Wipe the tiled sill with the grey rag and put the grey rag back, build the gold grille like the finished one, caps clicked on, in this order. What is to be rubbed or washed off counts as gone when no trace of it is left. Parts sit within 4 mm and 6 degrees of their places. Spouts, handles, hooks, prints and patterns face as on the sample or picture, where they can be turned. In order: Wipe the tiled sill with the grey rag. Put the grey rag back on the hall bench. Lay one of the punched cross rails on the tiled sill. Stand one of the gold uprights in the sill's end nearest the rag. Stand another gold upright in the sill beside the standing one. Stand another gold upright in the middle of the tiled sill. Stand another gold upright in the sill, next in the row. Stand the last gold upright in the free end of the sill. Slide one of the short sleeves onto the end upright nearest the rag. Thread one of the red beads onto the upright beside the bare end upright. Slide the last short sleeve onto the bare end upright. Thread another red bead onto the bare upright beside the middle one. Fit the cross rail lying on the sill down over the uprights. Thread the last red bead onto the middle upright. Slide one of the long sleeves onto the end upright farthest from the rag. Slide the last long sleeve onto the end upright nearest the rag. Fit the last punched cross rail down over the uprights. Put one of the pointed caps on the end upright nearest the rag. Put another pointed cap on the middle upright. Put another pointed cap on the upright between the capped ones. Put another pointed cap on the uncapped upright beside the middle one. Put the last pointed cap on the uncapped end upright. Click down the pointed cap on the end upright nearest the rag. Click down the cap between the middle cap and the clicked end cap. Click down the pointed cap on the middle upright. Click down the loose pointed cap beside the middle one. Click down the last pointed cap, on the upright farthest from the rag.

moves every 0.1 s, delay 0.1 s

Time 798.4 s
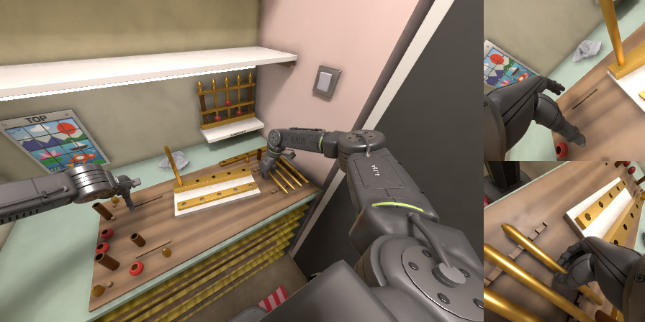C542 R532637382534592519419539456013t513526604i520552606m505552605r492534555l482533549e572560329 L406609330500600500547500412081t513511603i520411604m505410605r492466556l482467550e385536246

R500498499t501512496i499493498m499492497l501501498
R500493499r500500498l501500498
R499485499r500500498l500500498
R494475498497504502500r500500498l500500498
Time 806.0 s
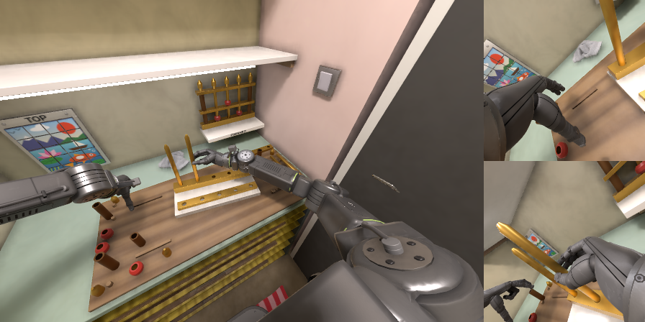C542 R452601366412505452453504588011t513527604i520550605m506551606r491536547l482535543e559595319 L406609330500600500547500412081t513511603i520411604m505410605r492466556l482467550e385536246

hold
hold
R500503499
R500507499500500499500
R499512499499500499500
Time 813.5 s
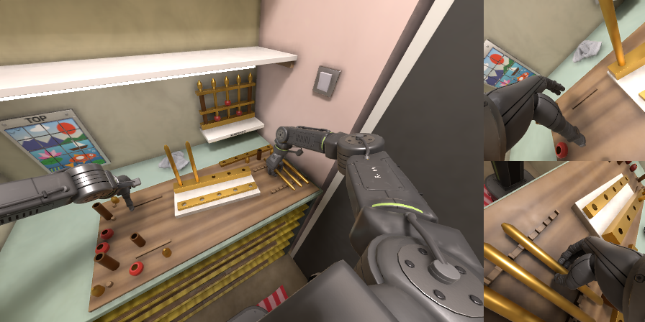C542 R541637387534592519419539456016t512525604i520554605m505554605r492534555l482533550e572562328 L406609330500600500547500412081t513511603i520411604m505410605r492466556l482467550e385536246

Rt500502500i500496500m500496500
Ri500496501m500496501r500500501
Rt500499500i500496500m500498500
Rt500504499i500499499m500499499
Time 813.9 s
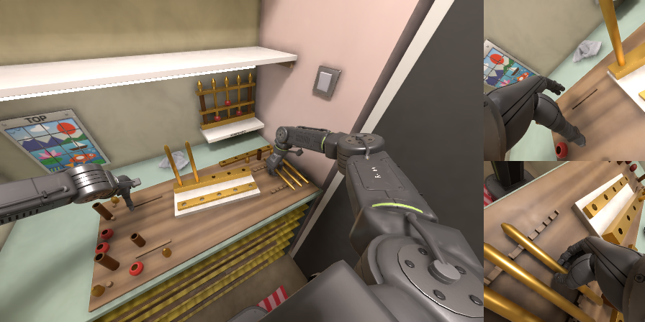C542 R541637387534592519419539456014t513526604i520552606m505552606r492534556l483533550e572562328 L406609330500600500547500412081t513511603i520411604m505410605r492466556l482467550e385536246

Rt501509497i499497498m500497498r500500498l500500498
R500498499t501514496i499495498m500495497
R500492499t501512496r500500497l500500498
R500485496499500500500t501511497i499494498m500494498l500500498e502492500
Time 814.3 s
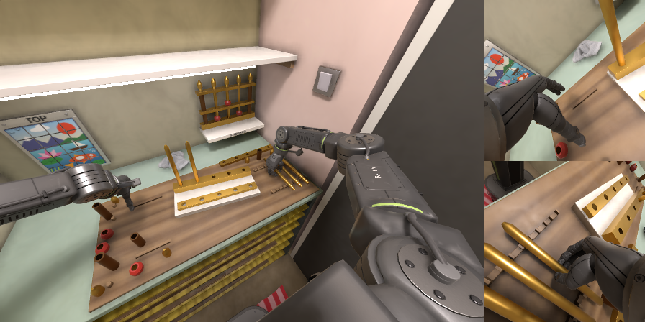C542 R541637387534592519419539456012t513528604i520552605m505552605r492534554l482533548e572562328 L406609330500600500547500412081t513511603i520411604m505410605r492466556l482467550e385536246

R498477485497502502500r500500498e512486497
R493471472494505503500m499494498r500500498l500500498
R480467464489509505500r500500498
R466466462486512507500
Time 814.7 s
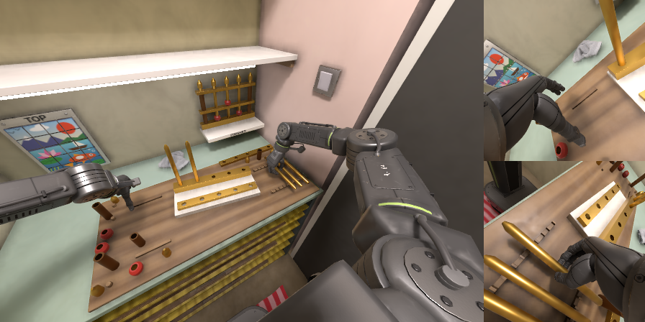C542 R540630382533593514417536457012t513527604i520552605m505552605r492534551l482533546e576558327 L406609330500600500547500412081t513511603i520411604m505410605r492466556l482467550e385536246

R456466469483514508500r500500498l500501498
R452468477481516509500
R452469485480516509500
R454472490480516509500r500501498l500501499
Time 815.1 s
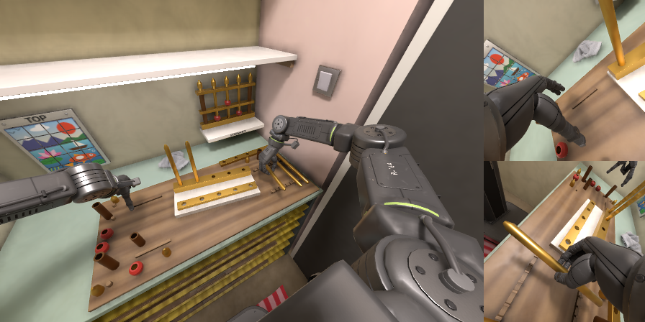C542 R527620372526596493409522465012t513527604i520552605m505552605r492534549l482534544e577555327 L406609330500600500547500412081t513511603i520411604m505410605r492466556l482467550e385536246

R458474494480516509500e473501511
R461476496481516509500e473500511
R463478498481516509500e474497508
R465479499481516509500r499501499l500500499e475496507
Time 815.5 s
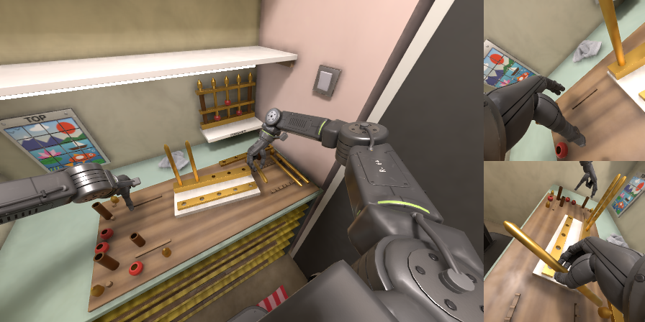C542 R513612370513594468402506479012t513527604i520552605m505552605r492535548l482535543e570555330 L406609330500600500547500412081t513511603i520411604m505410605r492466556l482467550e385536246

R467481500481516509500e475498507
R469483500481517509500e478498506
R471484501481517509500
R472485501481516509500
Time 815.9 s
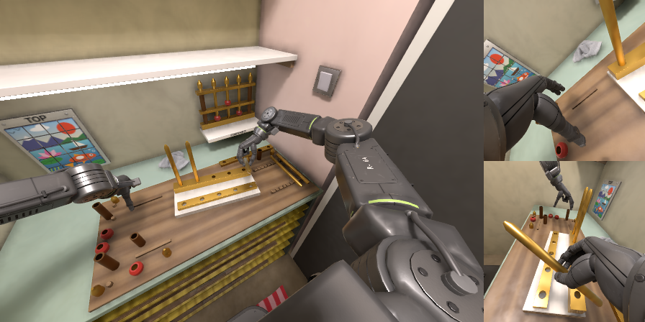C542 R502606369497585448400494497012t513527604i520552605m505552605r491535547l482535543e563555332 L406609330500600500547500412081t513511603i520411604m505410605r492466556l482467550e385536246

R473486501481516508500
R474487501481516508500e490518500
R475488501481516508500e493523499
R476489501481516508500e496526497
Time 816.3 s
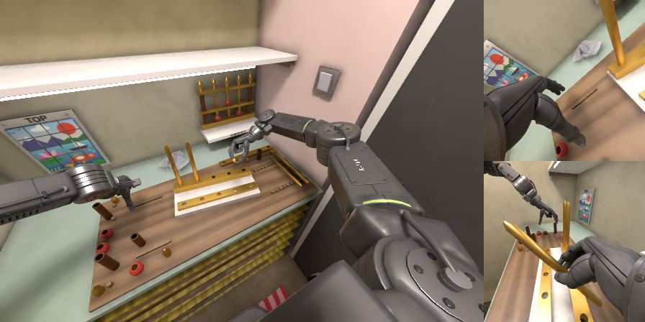C542 R492602369479572433402487517012t513527604i520552605m505552605r491535547l481535543e559557333 L406609330500600500547500412081t513511603i520411604m505410605r492466556l482467550e385536246

R477490501481516508500e497525497
R477490501481517509500e500526496
R478491501481517509500e502525495
R479492501481517509500e503526494
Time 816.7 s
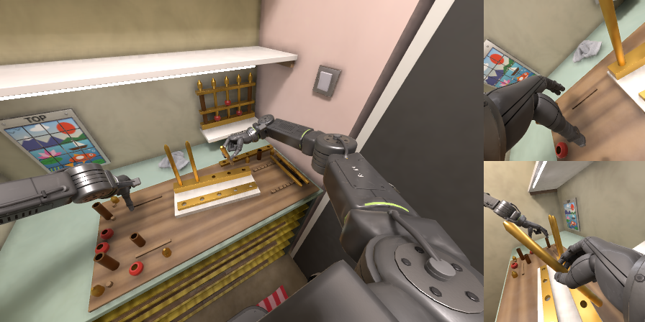C542 R484598370461554425408484537012t513527604i520552605m505552605r491535547l481535543e558565332 L406609330500600500547500412081t513511603i520411604m505410605r492466556l482467550e385536246

R479494501480516508500e501527493
R479495501480516508500e501528492
R479497501480516508500e500529491
R480498501481516508500e502529488
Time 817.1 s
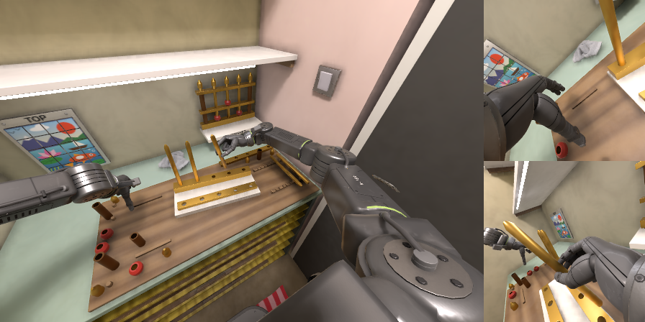C542 R477595371444533424418487556012t513527604i520552605m505551605r491535547l481535543e560573330 L406609330500600500547500412081t513511603i520411604m505410605r492466556l482467550e385536246

R482501500481516508500e501531487
R484504500482516508500e501532486
R488507500483514507500e500531485
R491509499486512506500e499528486
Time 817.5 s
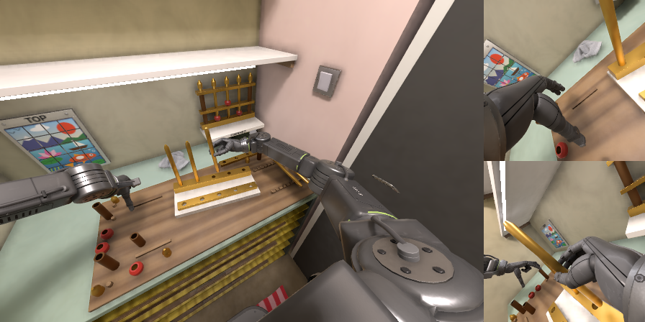C542 R470596371429513431430494571012t513527604i520552605m505551605r491535547l481535543e561582326 L406609330500600500547500412081t513511603i520411604m505410605r492466556l482467550e385536246

R494508499489509505500e498522489
R496506499493507503500e498516492
R498503499496504502500
hold
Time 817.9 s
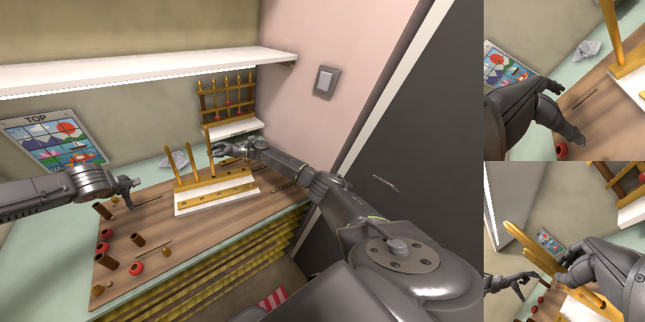C542 R468598372422501437437500578012t513527604i520552605m505551605r491535547l481535543e561590322 L406609330500600500547500412081t513511603i520411604m505410605r492466556l482467550e385536246

hold
R500499498
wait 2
R500501499
R500504499
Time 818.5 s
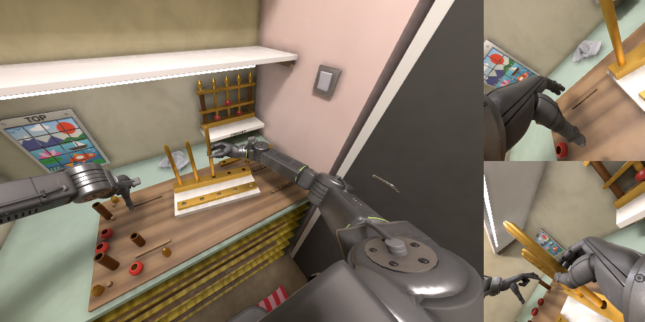C542 R468598372421500438438500579012t513527604i520552605m505551605r491535547l481535543e561591321 L406609330500600500547500412081t513511603i520411604m505410605r492466556l482467550e385536246

R500506499501500500500e492506498
R500507499e490508497
R500507499e490508497
R500506499e492507497
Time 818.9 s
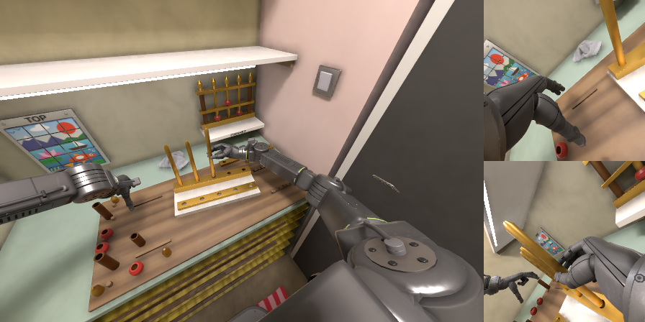C542 R468599372422500438438500578012t513527604i520552605m505551605r491535547l481535543e560593321 L406609330500600500547500412081t513511603i520411604m505410605r492466556l482467550e385536246

hold
R500501499
hold
hold
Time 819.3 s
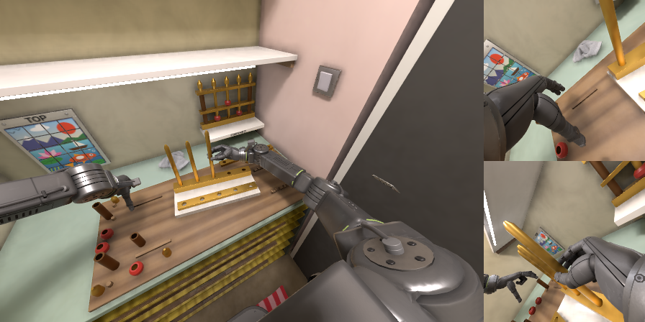C542 R468601372422501438438499578012t513527604i520552605m505551605r491535547l481535543e558594320 L406609330500600500547500412081t513511603i520411604m505410605r492466556l482467550e385536246

Rt500511496r500501500
hold
R500500498
R500503498
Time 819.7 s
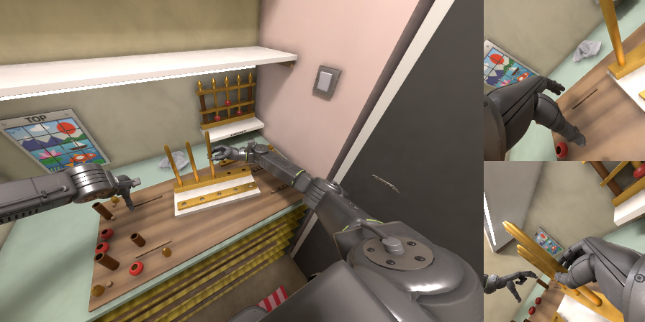C542 R468602372422501438438499578012t512527604i520552605m505551605r491536547l481535542e558595320 L406609330500600500547500412081t513511603i520411604m505410605r492466556l482467550e385536246

R500506498
R500511498501500500500e490509496
R500514497
R500514497502500500500
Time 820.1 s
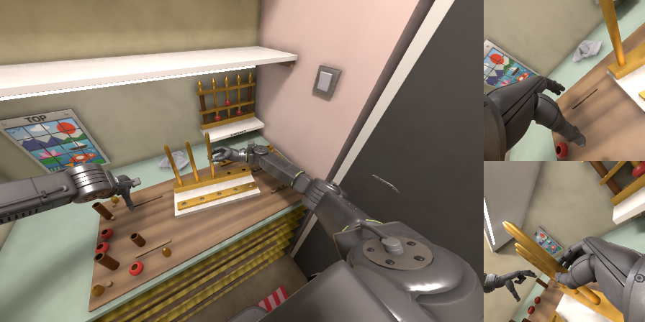C542 R468604372421501438438499579012t512527604i520552605m505551605r491536547l481535542e558596319 L406609330500600500547500412081t513511603i520411604m505410605r492466556l482467550e385536246

R501512498t500508498i500496499m500496498
Rt500503499i500499499m500498499
Rt500499500i500501500m500501500
Rt500499500i500501500m500501500
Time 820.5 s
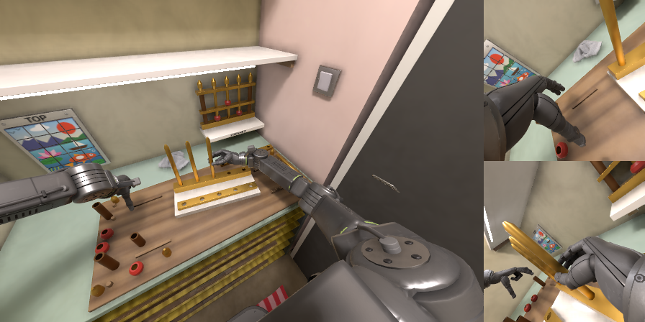C542 R468608372421502438438498579012t512527604i520552605m505552605r491536547l481535542e556598318 L406609330500600500547500412081t513511603i520411604m505410605r492466556l482467550e385536246

Rt500499500i500502500m500502500
Rt500498500i500503500m500503500
Rt500496500i500504500m500504500
Rm500504500r500499502l500499502
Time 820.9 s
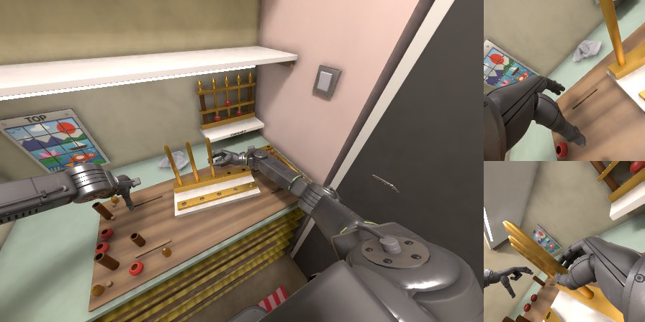C542 R468608372421502438438498579017t512525604i520554605m505554605r491536547l481535542e555598318 L406609330500600500547500412081t513511603i520411604m505410605r492466556l482467550e385536246

Rt500497500i500502500r500499503
R500499498i500502500r500497504l501499505
R501499499m500501500r500499505l500500503
R505499502l500500502
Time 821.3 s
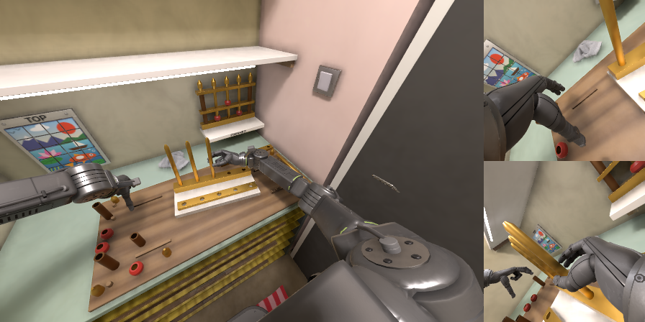C542 R468608372421502438438498579024t512521604i520558605m505558605r491534550l482534545e555598318 L406609330500600500547500412081t513511603i520411604m505410605r492466556l482467550e385536246

R511498507t500498500i500501500m500501500r500501503l500500501
R518499511503497498500m500501500r500500502l500500501
R523501513507494497500l500500501
R522504509512490495500l500500501
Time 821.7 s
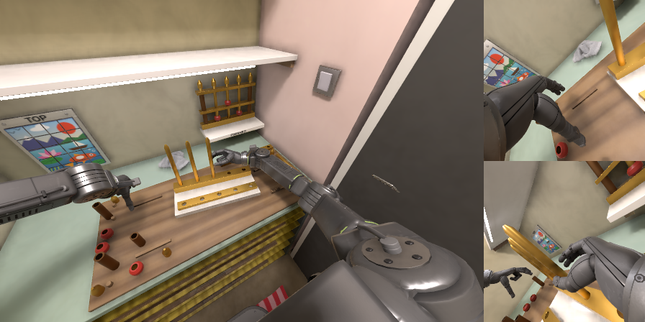C542 R470608374422503438438498578027t512520604i520559605m505559605r491534554l481534548e555597319 L406609330500600500547500412081t513511603i520411604m505410605r492466556l482467550e385536246

R520505502515487493500r500500501
R517506496517485492500l501500501
R517506491518484492500
R517505488519483492500
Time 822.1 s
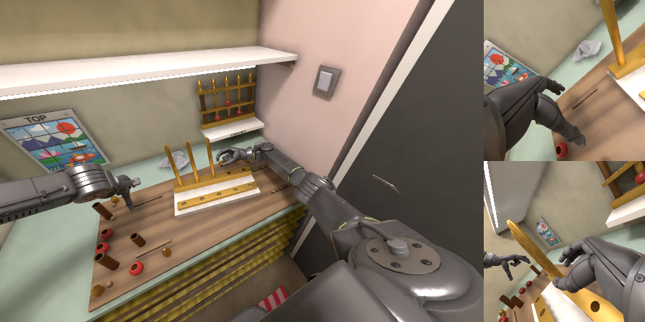C542 R477610376431517430428491569027t512519604i520559605m505559605r491534555l481534549e552592323 L406609330500600500547500412081t513511603i520411604m505410605r492466556l482467550e385536246

R517504487519483491500l500499501e501478511
R518503486519484491500e509473513
R519503487519484491500e513469512
R521503487519484492500e513469511
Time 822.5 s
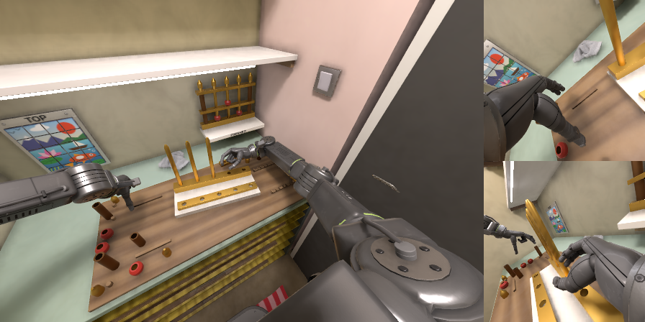C542 R483613372447538424416486552027t512519604i520559605m505559605r491534556l482533550e552585326 L406609330500600500547500412081t513511603i520411604m505410605r492466556l482467550e385536246

R523504488519484492500e512470510
R524504489518484491500e511470509
R525504490518484491500e510472507
R526503492518484491500e508473507
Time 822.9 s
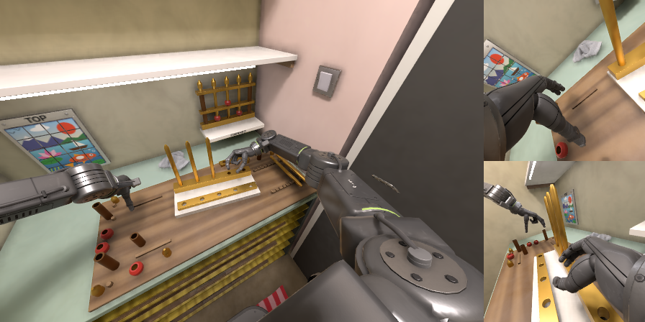C542 R490615369464558427407484534027t512519604i520559605m505559605r491534556l482533550e557576329 L406609330500600500547500412081t513511603i520411604m505410605r492466556l482467550e385536246

R527503494519483491500e507475505
R528503496519484491500e508477504
R528503497519484491500e509480502
R529503499519484491500e509482501
